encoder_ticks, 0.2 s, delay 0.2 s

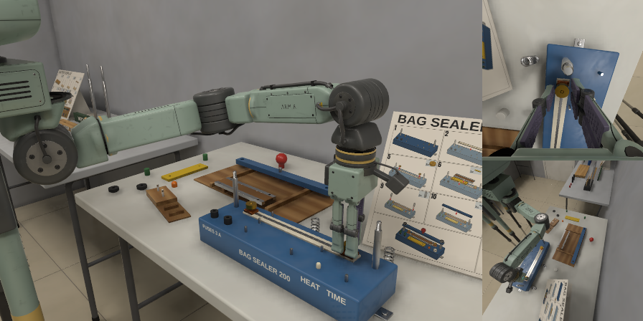R joints 15 95 82 81 -94 -99 167, 556 -485 95, 0 0 -100, -99 -11 0, 29. Torso joints 604. Base. Camera 17 -796 462, 64 69 -33, 73 -69 -4
2223,3133,2978,2966,980,920,3947,29,604,0,0,2048

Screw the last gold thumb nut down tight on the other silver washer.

2223,3134,2980,2964,979,921,3763,29,604,0,0,2048
